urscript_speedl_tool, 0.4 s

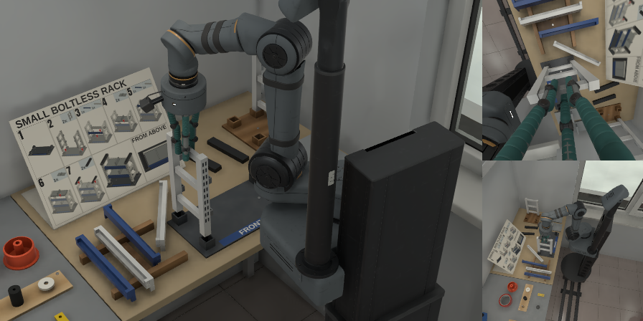R -145 1041 1427, -4 100 5, -93 -6 36, 20. Base. Camera 1311, -1 60 80, 100 1 0

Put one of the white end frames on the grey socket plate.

speedl(in_tool([0.000, -0.007, 0.011, 0.00, 0.00, 0.00]), a=5)
rq_move(254)
set_base([0.000, 0.000, 0.000])
